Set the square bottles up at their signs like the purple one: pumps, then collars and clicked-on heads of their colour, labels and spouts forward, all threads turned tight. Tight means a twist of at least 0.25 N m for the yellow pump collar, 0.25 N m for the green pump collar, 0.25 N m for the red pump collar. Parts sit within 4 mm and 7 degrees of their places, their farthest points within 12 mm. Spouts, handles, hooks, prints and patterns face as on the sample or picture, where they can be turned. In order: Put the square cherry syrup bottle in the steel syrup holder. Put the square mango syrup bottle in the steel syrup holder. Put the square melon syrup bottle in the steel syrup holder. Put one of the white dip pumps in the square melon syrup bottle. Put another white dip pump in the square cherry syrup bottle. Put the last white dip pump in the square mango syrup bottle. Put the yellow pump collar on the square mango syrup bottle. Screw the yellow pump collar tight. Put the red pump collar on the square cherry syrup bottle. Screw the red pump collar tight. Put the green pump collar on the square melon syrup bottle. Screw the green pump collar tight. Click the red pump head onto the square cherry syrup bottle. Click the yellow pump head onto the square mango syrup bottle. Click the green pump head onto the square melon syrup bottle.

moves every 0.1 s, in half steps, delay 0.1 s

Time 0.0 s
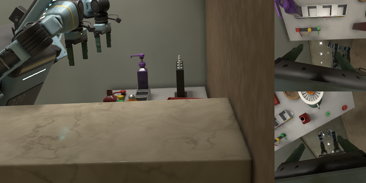C517 R429594685499600500466500406110e405555614 L448599777501600500466500406110e388556825

hold
R500496500 L500496500
R500484500e510508501 L500484500e504496506
R498470500e516506505 L498470500e506486508
R498460500e512494507 L500460500500500498500e506476508
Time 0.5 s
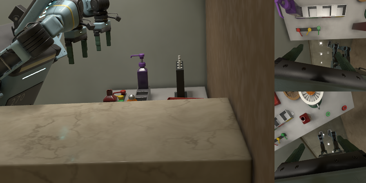C517 R428591685499600500466500406110e405556615 L448596777501600500466500406110e388556825

R498450500500500498500e509482510 L500450500e504468504
R500450500e505476510 L500450500e504464502
R500458500e502474508 L498456500e504464502
R500462500e500472506 L500462500e502466504
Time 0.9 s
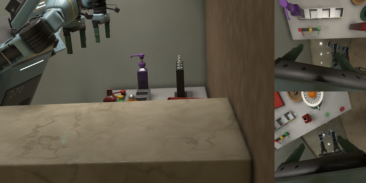C517 R428581685501600500466500406110e407553616 L448586777502600500466500406110e389549826

R500460500e498470506 L500460500e502464502
R500462500e498470506 L500462500e500464502
R500462500e498470506 L500464500e500466504
R500462500e498470506 L500462500e500464504
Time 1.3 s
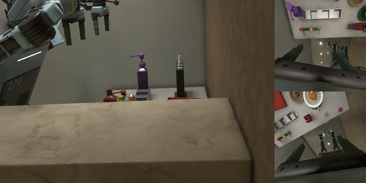C517 R428573685501600500466500406110e407546617 L448578777502600500466500406110e390541826

R500460500e496468506 L500460500e500462504
R500462500e496468504 L500462500e500462504
R500466500e494468504 L500464500e500462504
R500468500e494472504 L502468500e502462504
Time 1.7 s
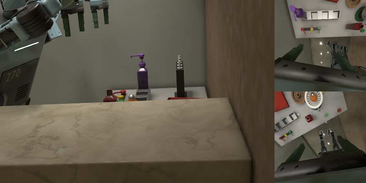C517 R428563685501600500466500406110e406539618 L448569777502600500466500406110e390533827

R502478498e496478502 L502478500e504464506
R504492498500500502500e500492502 L502490500500500502500e506478504
R504502500e504506502 L502500500
Re504508502 L502504500
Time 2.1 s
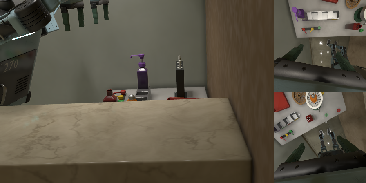C517 R429560685499600500466500406110e405535619 L448565777500600500466500406110e391526828

hold
hold
R498498498 L498498498498500500500
R501502486500502500500e493490482 L499508486490506503500
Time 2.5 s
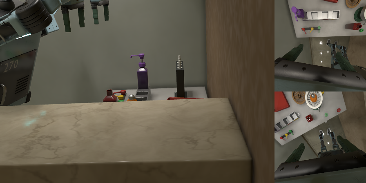C517 R429560685500600500466500406110e406536619 L448565777501600500466500406110e392526828

R502504470502504500500e482480465 L500520470480514505500
R503510442502506500500e466470436 L497536446466524510500
R503518412500510500500e451466414 L490546426453532515500
R504520388500514500500e441468405 L485544409441536515500
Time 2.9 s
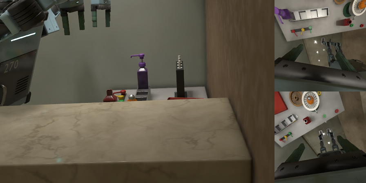C517 R429562676499600501462500407110e402532611 L448571768493598481455480413110e395534830

R505526374500514500500e440496399 L480540395433536514500
R505528368500514500500e447522401 L474526385428532510500
R505530368500516500500e447534411 L471508379426528508500e545640488
R503528376500516500500e446532423 L470488381436524505500e552622467
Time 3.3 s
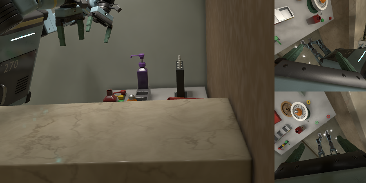C517 R430567652500600501454501411110e389531589 L443578748477579444441443443110e406560832

R502524384498514500500 L468474388448518503500
R504528384498512502500 L468470390464514502500e572598430
R506524382500512500500 L472466395482510501500e584568417
R505526376500514500500 L480470397498504498500
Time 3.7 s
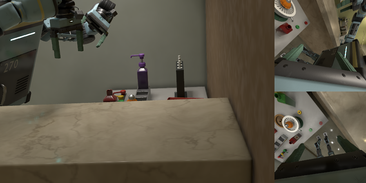C517 R431574622499600501444500417110e377538574 L436573720464550421437425481110e419585821

R503530372498516500500 L489478402514496497500
R503528372498516500500 L499488408526488497500
R503530374500514500500e452522471 L509502413536482498500
R503528374500514500500e459516478 L519518415544474498500e569438398
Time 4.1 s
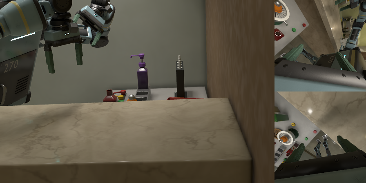C517 R432581594499600501434500425110e366546564 L434570699467560427437429469110e439586800

R503528372498516500500e467516484 L529536414554468495500e560430391
R503528376498516500500 L536556420562462495500
R504524388500512498500 L540576430566460490500
R503520414500510498500 L543588450565464486500
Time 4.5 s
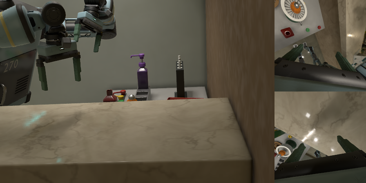C517 R432587567499600501426500432110e359549560 L440580680484587453448452429110e452572775

R503512444 L541590472561468487500e509462401
R502504470498504500500 L535578488551472487500e502454430
L528558500537480488500e500462454
L518536505524490493500e498482470
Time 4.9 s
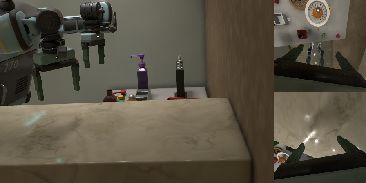C517 R432590555499600501424500436110e358551560 L447596674497599489462488408110e455562753

R502498502 L508516504510496497500
L504502502502498498500
hold
L500500500
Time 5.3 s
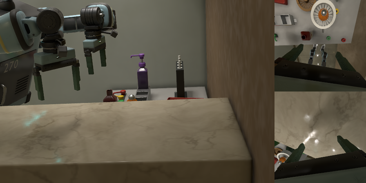C517 R433589555499600501423500436110e358551560 L449601675501600500467500406110e455560750

L500502502500502500460
L503510510500508502460
L509520526500516502460
L516534543500524502466
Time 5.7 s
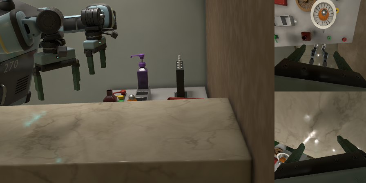C517 R433589555499600501423500436110e358551560 L450602676501600500463500407087e455561751

L519546559500532502500
L524558573500540502500
L524562573500542502500
L519560559500538502500
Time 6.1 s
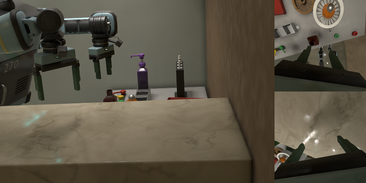C517 R433589556499600501423500436110e358551560 L455613690500600500440499420060e455567764

L514552539500532502500
L507538518500522500500
L502524504500512500500
L500510500
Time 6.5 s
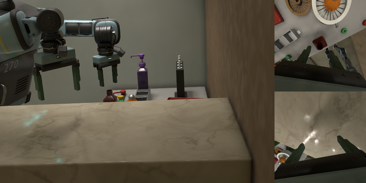C517 R433589556499600501423500436110e358551560 L457623697499600499425499434060e453573774

hold
hold
L500510502e500496502
L500522500
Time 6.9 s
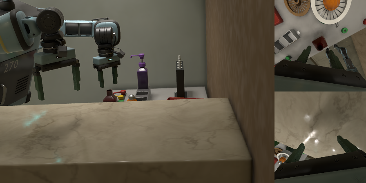C517 R433589556499600501423500436110e358551560 L457624697499600499424499435060e453574774

L502534500
R500500500 L502542500
L500538500
L500526500498500498500
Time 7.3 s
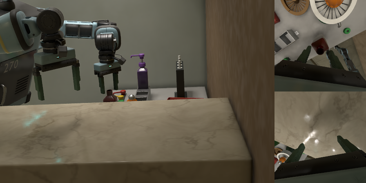C517 R433589556499600501423500436110e358551560 L457631697499600500425499434060e452576774

L500512500
hold
hold
L500500500500500500460
hold
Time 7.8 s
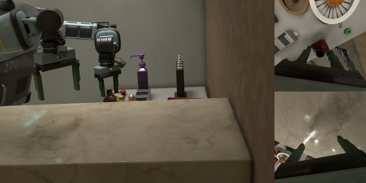C517 R433589556499600501423500436110e358551560 L457635697500600499425499434060e452578774

hold
hold
hold
hold
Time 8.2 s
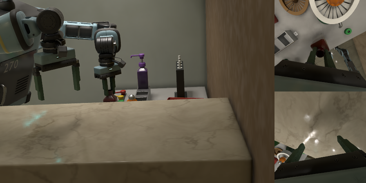C517 R433589555499600501423500436110e358551560 L457635697500600499425499434025e452578774

L500492500500500500493
L500478500500500500504
L504454508500510500500
L511434521500528500500
L525428547500546500500
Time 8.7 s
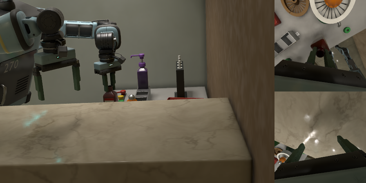C517 R433589555499600501423500436110e358551560 L458628699499600499421499439025e452576775

L540436578500560500500
L551448599502568500500e472466582
L554458605502570500500e468472578
L556464607500570500500e464480574
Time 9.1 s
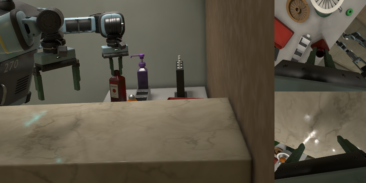C517 R433589556499600501423500436110e358551560 L467616716499600500402499481025e449569788

L556478609500572500500e462490568
L558488611500572500500e459492564
L558504611500572500500e461498556
L556510605500568500500e466500544
